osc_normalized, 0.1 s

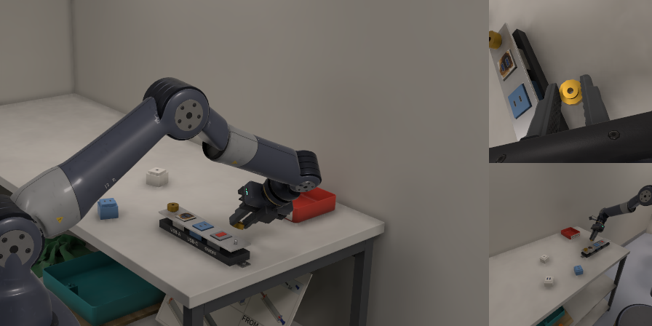R 634 131 44, -18 68 -71, 91 -16 -39, 24. Base. Camera -328 -1209 772, 55 76 -34, 82 -58 3

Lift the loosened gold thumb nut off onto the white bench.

[0.006, -0.011, -0.001, -0.033, 0.156, -0.179, 1.00, 0.000, 0.000, 0.000]
